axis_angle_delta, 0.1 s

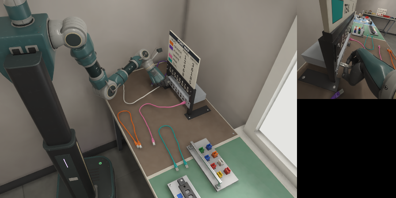R 208 -599 890, 4 -48 -88, -98 -21 7, 2, tips 18 35 106, 19 58 108, 6 46 63, -10 44 56, -22 42 51. Base. Camera -835 -306 1908, 67 -12 -73, -18 -98 0

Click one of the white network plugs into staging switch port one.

position: 0.1 -0.1 0.0; rotation: -0.80 0.29 0.53 0.1; gripper: 0.0; thumb: 0.4 2.1 -1.3; index: 0.4 -1.9 -1.4; middle: 0.0 0.0 0.0; ring: 0.0 0.0 0.0; little: 0.1 0.0 0.0
base: 0.0 0.0 0.0
